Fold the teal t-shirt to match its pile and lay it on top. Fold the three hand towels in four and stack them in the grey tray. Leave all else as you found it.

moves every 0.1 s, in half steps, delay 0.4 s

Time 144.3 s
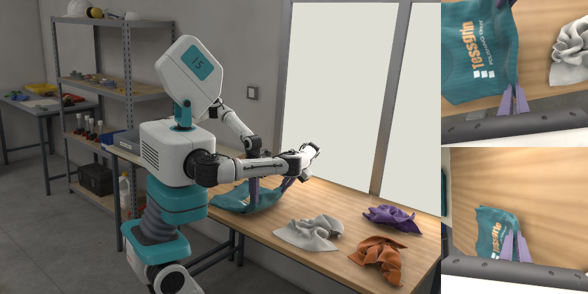C518 R575689679464587534562549439008e565624590 L540689643509599491572488431008e490599708

R484424512497504499500 L479426517496504497500
R488424508497504499500 L477426517497504499500
R493424503499504498500 L479424517500506500500
R494424501499506498500 L481424516501506502500
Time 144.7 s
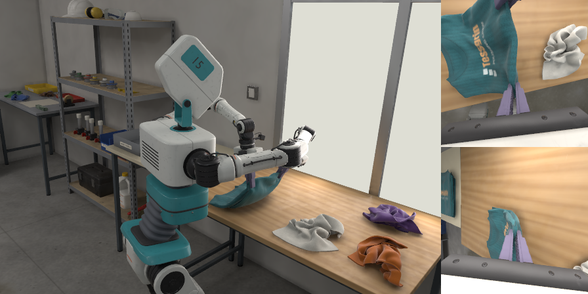C518 R571675683466588534562548438008e564617591 L536674647513598487570482431008e483594714

R494424501496508497500 L483424515501508502500
R494424501496510497500 L480424514500510500500
R493424499496512497500e477450508 L480424514501512502500e478474500
R494422496494514496500 L480426514501514502500e478474495
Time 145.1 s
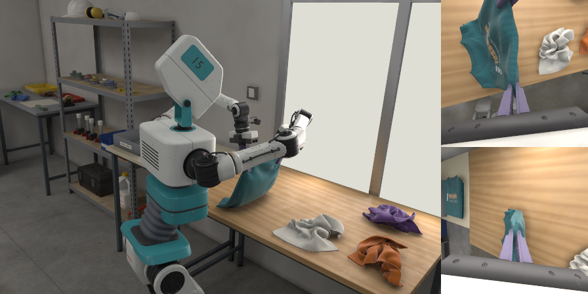C518 R568656685468589533561546435008e561606593 L531655651514598485567480429008e473587719

R493426494494516496500 L480426514503516501500
R490436494494520496500 L476434520504520503500
R491446491493524494500 L475446523504526503500
R497462484493528494500 L478462524506528504500
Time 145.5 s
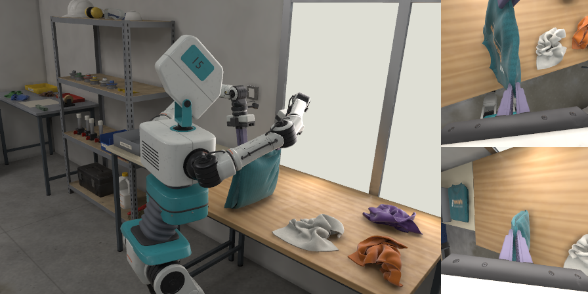C518 R566641685473590533557543430008e558598594 L527641654512598485562481424008e469584719

R499476479492530497500 L481476525507528506500
R505484473492530497500 L487484524509530505500
R507488472493526499500 L491490524508528503500
R503492483496516500500 L495494513505518502500
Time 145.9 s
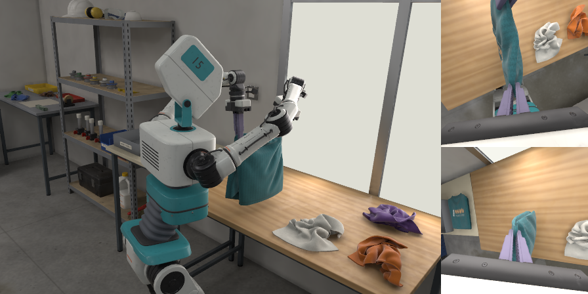C518 R565626683482593532545536419008e553587594 L521625658508599486548484414008e465580719

hold
L500500500
hold
hold
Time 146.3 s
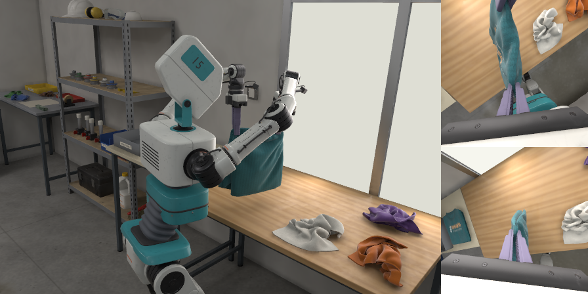C518 R565623678490595530529532410008e552584590 L519622663503599490531490405008e465580719

hold
hold
hold
hold
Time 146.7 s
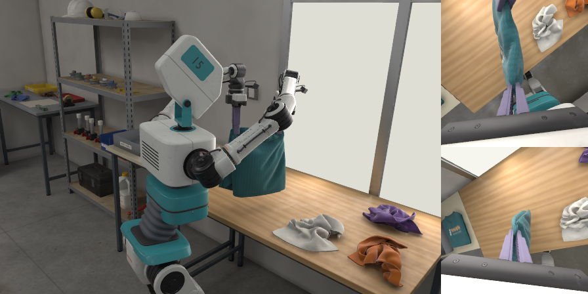C518 R565622677491595529527531409008e552583589 L518622664502600491528491405008e466580719

hold
hold
hold
hold
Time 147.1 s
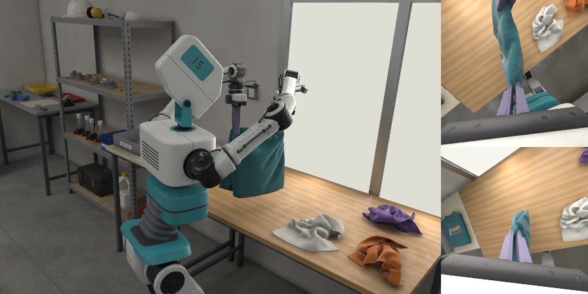C518 R565622677490595529527531409008e552583589 L518622664502600491529491405008e466580718

R503496488497514499500 L496496511505512502500
R507492472495526498500 L494492520510526502500e497488493
R506490466495530498500 L494492520512530501500e489480490
R506490466496530500500 L494492520512530501500e486478489
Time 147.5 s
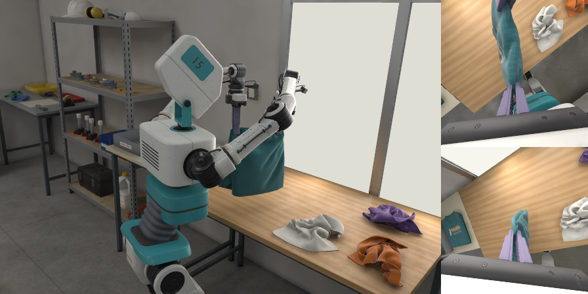C518 R565622677490595529527531409008e552583589 L518622664502600491529491405008e466580719

R505492469496528500500 L499492521510530502500e487478486
R506494471496528500500 L501494521509530500500e487478486
R503496470496530500500 L502494519511530499500e486480489
R501494471496530502500 L503494516511530499500e488482488
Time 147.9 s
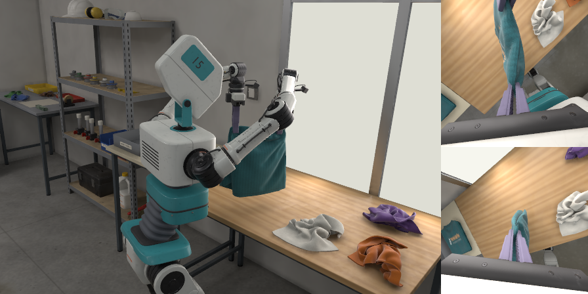C518 R566621673496596528514528405008e552580585 L517621667500600496514496401008e465578717

R498496472498530501500 L505496515510530498500e488484488
R495496476498530501500 L509498514508530498500e493492494
R492496477498530501500 L510496513508530498500e501498497
R491498476498530501500 L513496514507530497500e496496497
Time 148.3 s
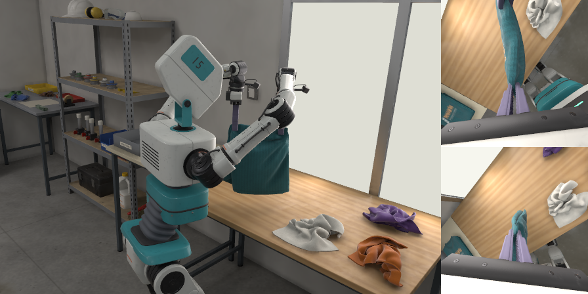C518 R567620665502597525490525404008e551576577 L518619672500600505489505401008e461572714

R491498476500530500500 L513498514505530497500e491492495
R488496475500530500500 L514498515505530497500e493494499
R488496475500530500500 L515496517507530497500
R488498475500530500500 L517498516506530495500
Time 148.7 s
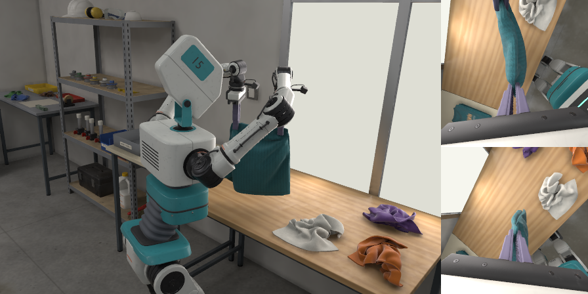C518 R566619660507597523468524408008e549573572 L520618675503599511467511406008e460571713

R486498476498530501500 L517498516505530496500
R486496476498530501500 L517498516505530496500
R486498476500532500500 L518498518505530496500
R484498475500532500500 L518500520505530496500
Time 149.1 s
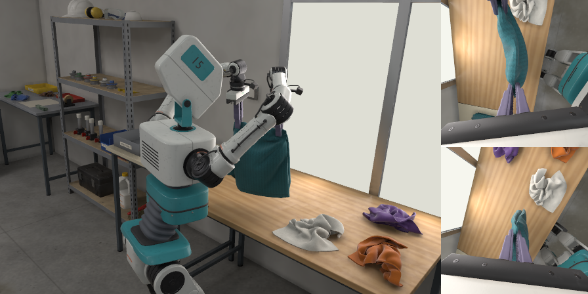C518 R564618655512597521450524417008e547571568 L522618678507599514449515415008e460570713

R482498475498530501500 L518498520503532496500
R483500477498528501500 L518498520503530496500
R484500481500524500500 L517500516503524496500
R487500486500518500500 L511500510504518498500
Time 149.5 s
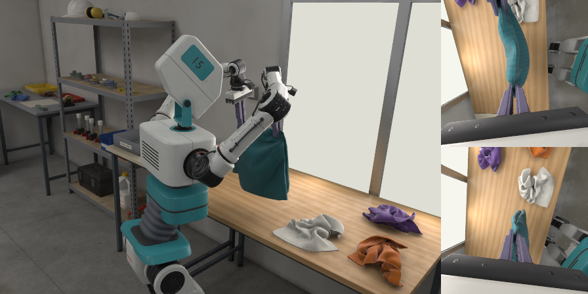C518 R561618649517597518432524430008e544568564 L526618682514598515432520430008e460573716

R492498493500510500500 L505500506
L502500504500502500500
hold
hold
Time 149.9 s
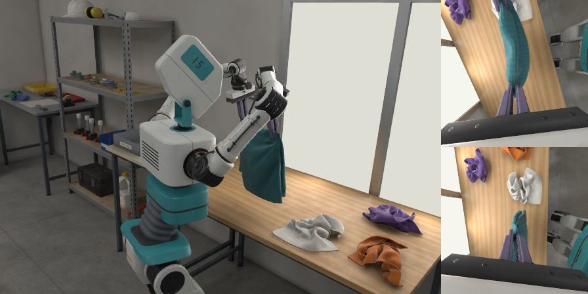C518 R557618644520597513419524447008e540564561 L530617686520597513418523448008e460576719

hold
hold
hold
hold
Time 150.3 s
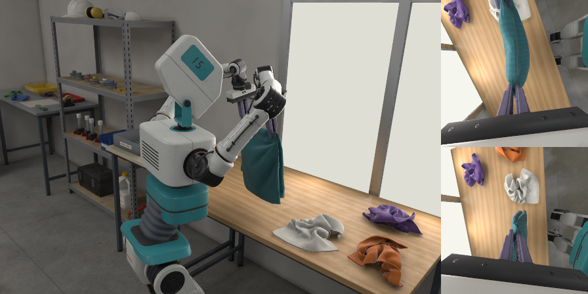C518 R556618644521597513417524449008e540564561 L531618687520597513417524450008e460577719

hold
hold
hold
hold
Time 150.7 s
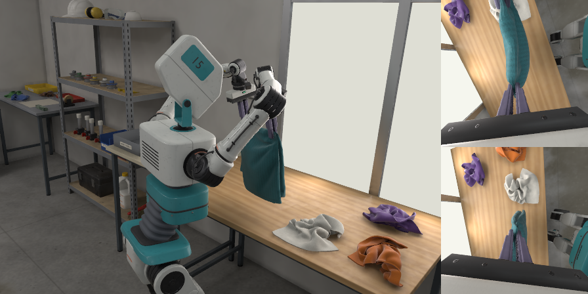C518 R556618644521597513417524449008e540564561 L531617687520597513417524449008e460577719

hold
hold
R500496500e496492500 L499496498
R500484500e496480500 L499482498e497480499
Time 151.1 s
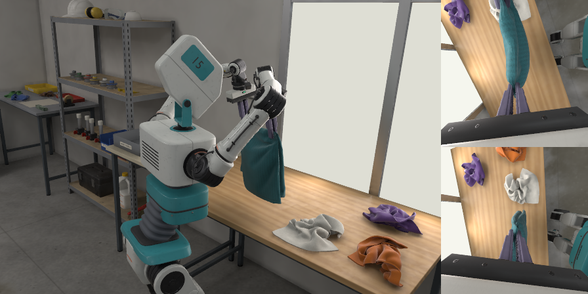C518 R556618644521597513417524449008e540564561 L531617687520597513417524449008e460577719

R500466500e498466501 L500466500e497464499
R500456500e498458501 L500456500e497458499
R500452500e498458501 L500452500e499458498
R500456500e500460500 L500456500e500460500
R500466500e502460499 L500466500e499462503
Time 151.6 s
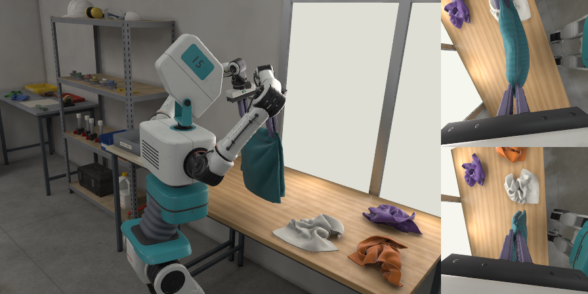C518 R557616644521597512417524449008e539562561 L531616687520597513417524449008e459575719

R500484500e502476499 L500484500e497478504
Re502492499
hold
hold
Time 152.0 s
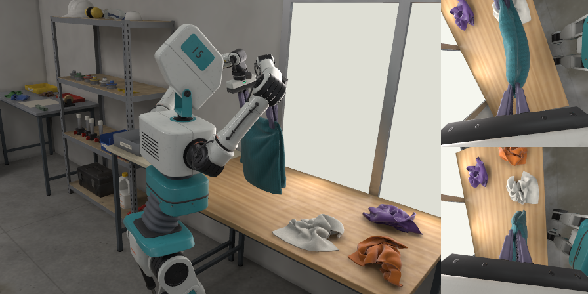C518 R557605644521597513417524449008e539551561 L531605687520597513417524449008e459563719

hold
hold
hold
hold
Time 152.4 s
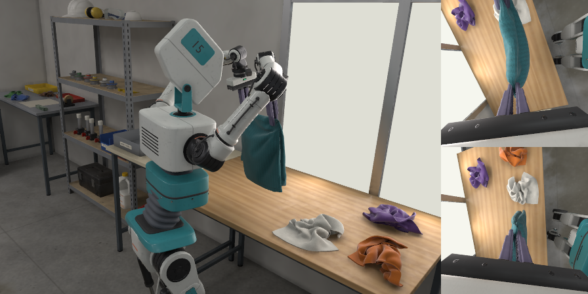C518 R557604644520597512417524449008e540550561 L531604687520597513417524449008e459562719

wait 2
B500500503
B500500508
B500500515
B500500521
L498500501 B500500526
B500500531
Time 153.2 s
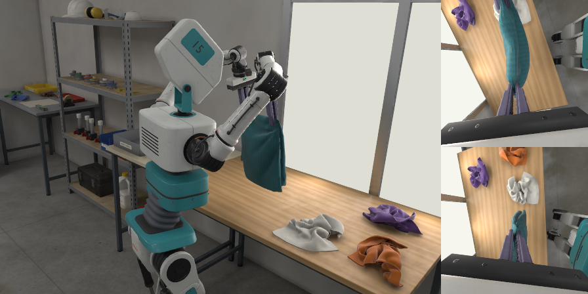C518 R556604645520597513418524448008e540550562 L530604688520597513418524448008e458562719

B500500537
R498500501 B500500543
B500500548
L498500501 B500500552
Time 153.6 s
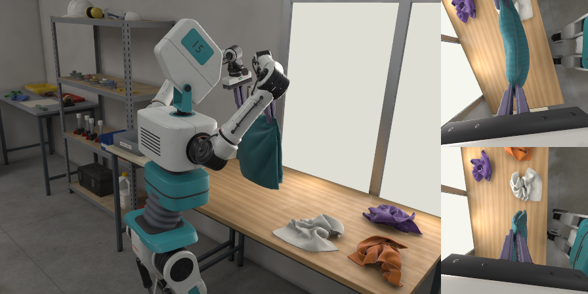C518 R553604653519597514422524442008e543550569 L524604694519597515422524442008e449562719

B500500557
L498498501 B500500561
B500500565
R498498501 B500500569
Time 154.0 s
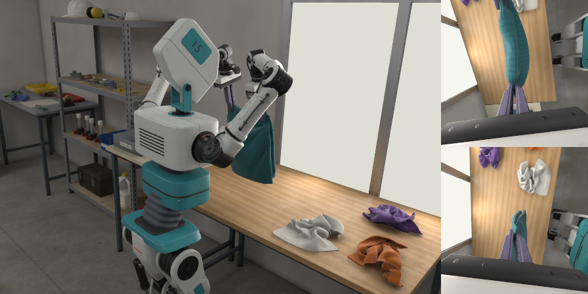C518 R547604665517597516430524433008e547550579 L512604702517597517429524433008e438562719

B500500572
B500500575
R500500500 B500500578
L500500500500498500500 B500500580
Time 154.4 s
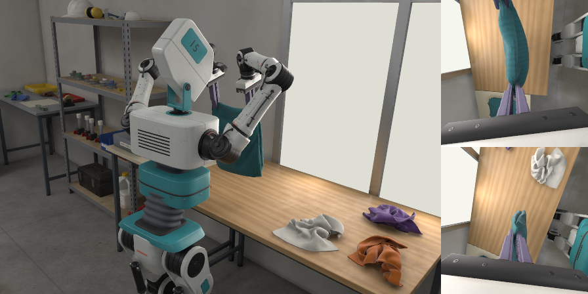C518 R534604683514597519444524421008e551550597 L493604712513597520443524421008e417562715

B500500581
B500500582
B500500583
R500498500500498500500 B500500584
